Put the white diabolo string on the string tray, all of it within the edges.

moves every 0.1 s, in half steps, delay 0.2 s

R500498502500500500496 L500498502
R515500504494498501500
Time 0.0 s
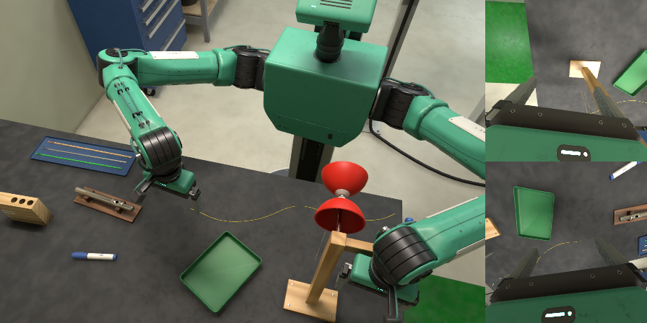C552 R452694368500600501407500538110e409650450 L559689309500600501407500538110e641648352

R539504504486498504493
R561506504477496506500 L503498504
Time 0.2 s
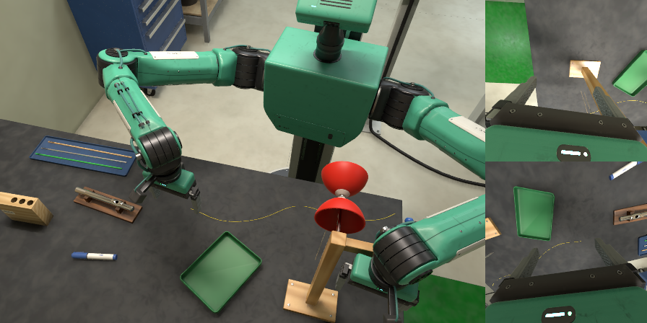C552 R453694368500600499407500537106e409650450 L559689309500600501407500538110e641648352

R580506505471494507494
R588508506467494507500e508492489
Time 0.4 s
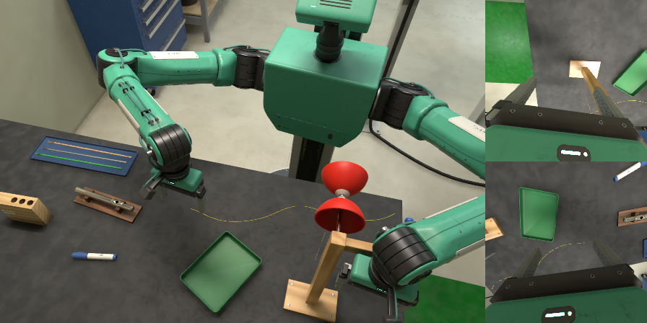C552 R460695368497600491407501536100e409650450 L559689309500600501407500538110e641648352

R590510506467494507492e515484481
R590510506467494507500
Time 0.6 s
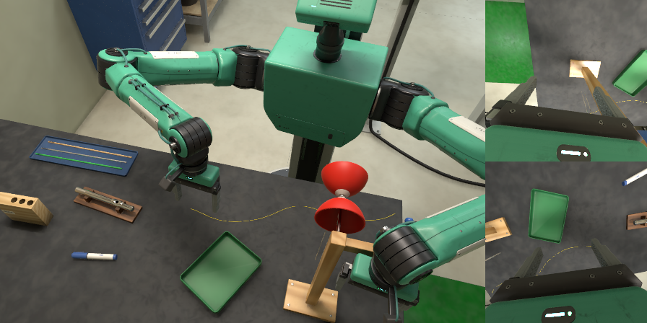C552 R469696368494597478406502534094e410649449 L559689309500600501407500538110e641648352

R590508504467494507493
R590506504467494507500
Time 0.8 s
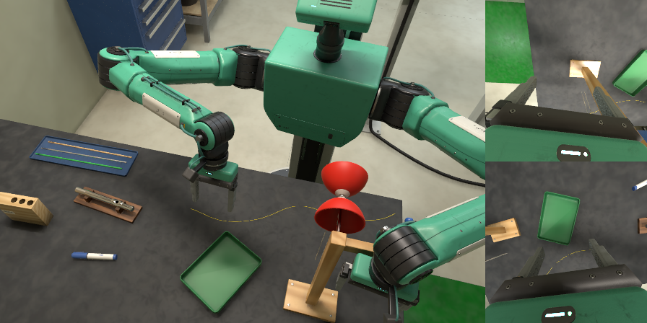C552 R479697369491593466405503531086e412647446 L559689309500600501407500538110e641648352

R590506506467494507491
R590506506467494507500
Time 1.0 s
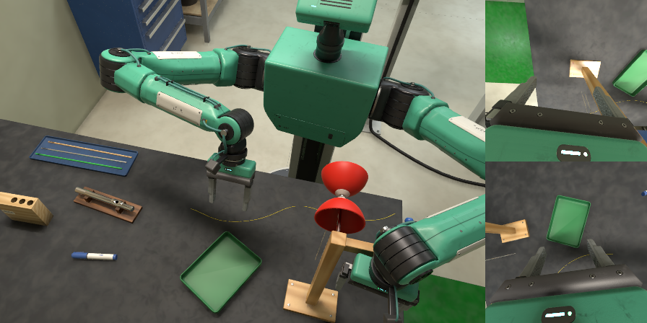C552 R489698369489588454404503529079e415645441 L559689309500600501407500538110e641648352

R590506506467494509490e560478434 L500498502
R590506504467492509500e572478430
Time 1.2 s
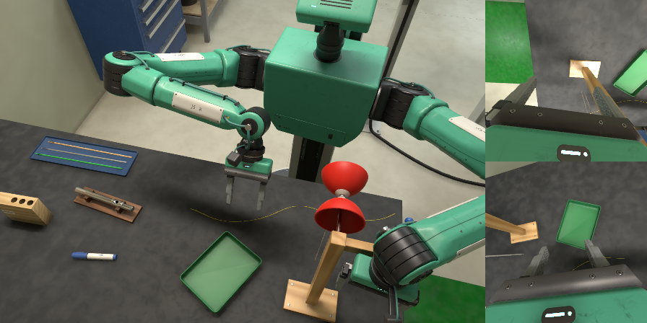C552 R500699369488581442404504526070e421643434 L559689309500600501407500538110e641648352

R592504503467492507487e581486426
R592506503467494507500e593492422
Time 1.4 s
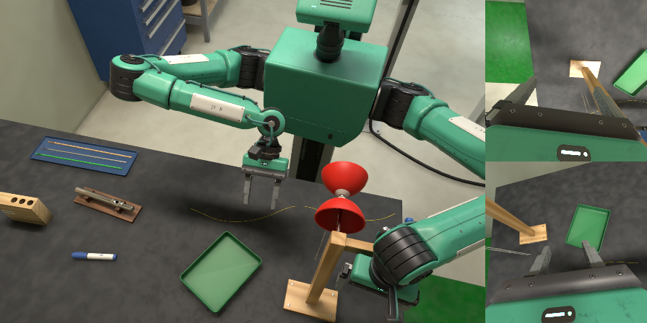C552 R510699369486572432403503523060e429640426 L559689309500600501407500538110e641648352

R589504502465494508483e605496424
R591504499465494508500e612500429
